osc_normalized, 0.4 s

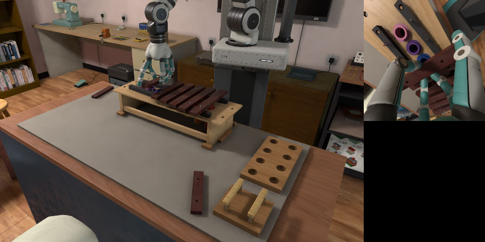R 407 -263 185, 0 0 -100, 25 97 0, 30, tips 0 -23 147, 89 -29 145, 13 18 146, -13 18 146, -89 -29 145. Base. Camera 1327 190 571, -81 -31 -50, -36 93 0

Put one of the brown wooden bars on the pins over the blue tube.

[0.003, -0.003, -0.040, -0.002, -0.004, 0.012, 0.81, 0.000, 0.000, 0.000, 0.000, 0.000, 0.000, 0.000, 0.000, 0.000, 0.000, 0.000, 0.000, 0.000, 0.000, 0.000, 0.000, 0.000, 0.000]
